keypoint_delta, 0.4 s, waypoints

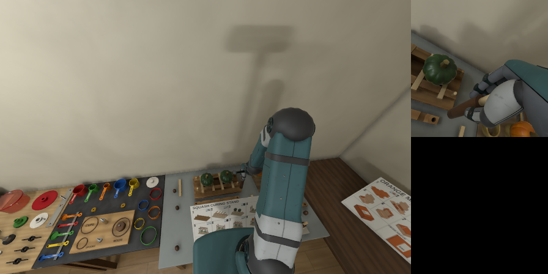R 236 775 461, 0 99 -17, 16 16 97, 16, tips 16 30 124, 24 60 126, 6 62 125. Base. Camera 1033, 0 68 73, 100 0 0

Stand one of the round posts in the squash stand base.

R357476565514506527497499500t501518494i498490497m500491496 B500500500
